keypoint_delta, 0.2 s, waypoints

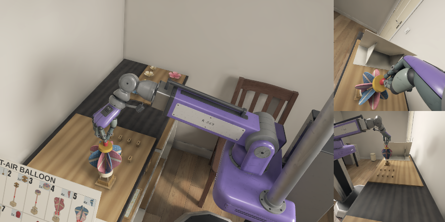R -134 736 715, 0 100 0, -72 0 -69, 0, tips 15 41 122, 24 56 121, 6 53 123, -9 31 78, -19 32 70. Base. Camera 1026, 8 63 78, 99 -13 0

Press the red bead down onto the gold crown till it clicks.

R500500500t500503500i500497499m500498499r500500499l500500501
